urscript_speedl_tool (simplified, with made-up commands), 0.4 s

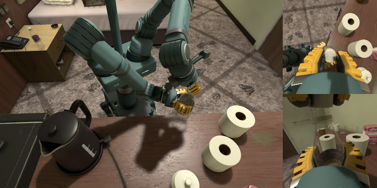R 198 535 375, 95 1 -32, -32 0 -95, 55. L 180 431 377, 49 86 16, 31 0 -95, 29. Camera 1622, -2 78 62, 100 2 0

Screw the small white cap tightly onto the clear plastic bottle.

right: speedl(in_tool([0.000, 0.000, 0.000, 0.00, 0.00, 0.00]), a=5)
right: rq_move(119)
left: speedl(in_tool([0.000, 0.000, 0.016, 0.00, -0.59, 0.00]), a=5)
left: rq_move(184)
